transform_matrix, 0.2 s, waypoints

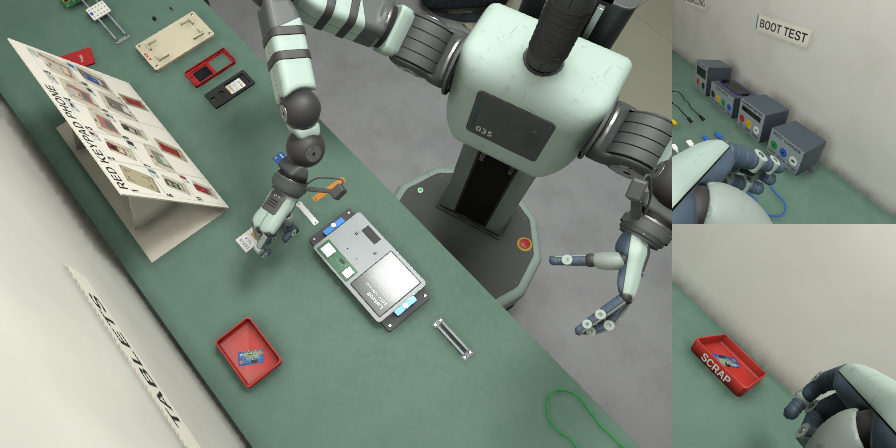R 512 -265 927, 34 17 -93, 93 -20 30, 19, tips 14 17 91, 14 62 91, 6 36 62, -9 34 55. L 416 193 1159, 59 -64 -48, -69 -72 11, 81, tips 13 10 103, 18 -89 104, 3 -89 105, -11 -90 102. Base. Camera 759 46 1911, -32 -23 -92, -53 85 -2
right matrix: 0.136 0.931 0.338 0.512 0.966 -0.201 0.165 -0.265 0.222 0.304 -0.926 0.927; gripper: 0.019; thumb: 0.014 0.017 0.091; index: 0.014 0.062 0.091; middle: 0.006 0.036 0.062; ring: -0.009 0.034 0.055
left matrix: 0.418 -0.689 0.592 0.416 -0.267 -0.716 -0.645 0.193 0.869 0.111 -0.483 1.159; gripper: 0.081; thumb: 0.013 0.010 0.103; index: 0.018 -0.089 0.104; middle: 0.003 -0.089 0.105; ring: -0.011 -0.090 0.102
base: 0.000 0.000 0.000

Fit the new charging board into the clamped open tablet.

right matrix: 0.153 0.930 0.334 0.506 0.963 -0.216 0.160 -0.267 0.221 0.297 -0.929 0.925; ring: -0.009 0.034 0.056
left matrix: 0.417 -0.688 0.593 0.416 -0.267 -0.717 -0.644 0.193 0.869 0.111 -0.483 1.159
base: -0.001 0.000 0.000
